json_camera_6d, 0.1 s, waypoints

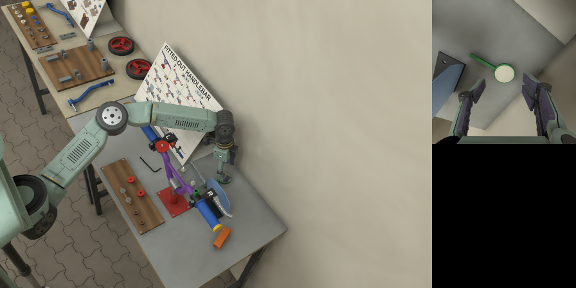R 35 94 1467, 3 67 75, 41 -69 60, 72. Base. Camera 1263, 14 -61 -78
{"arm": {"position": [0.035, 0.094, 1.467], "rotation": [-0.913, -0.287, 0.290, 0.407, -0.690, 0.599], "gripper": 0.072}, "base": [0.000, 0.000, 0.000]}

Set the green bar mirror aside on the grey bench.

{"arm": {"position": [0.037, 0.101, 1.476], "rotation": [-0.948, -0.221, 0.231, 0.318, -0.717, 0.620], "gripper": 0.072}, "base": [0.000, 0.000, 0.000]}
